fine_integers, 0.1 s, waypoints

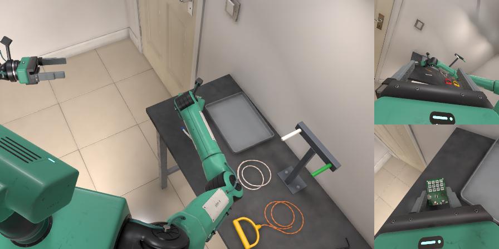R 806 -200 17, 64 -8 -77, -11 -99 0, 49. L 564 212 374, 43 -90 -10, -80 -43 42, 110. Camera -52 -297 1159, 54 8 -84, 21 -98 5
80588,-20001,1744,29081,-1603,10580,4934,56369,21202,37450,17103,-6161,11708,11000

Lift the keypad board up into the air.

80607,-20049,2141,29090,-1602,10597,3941,56446,20885,37246,17103,-6171,11716,7000
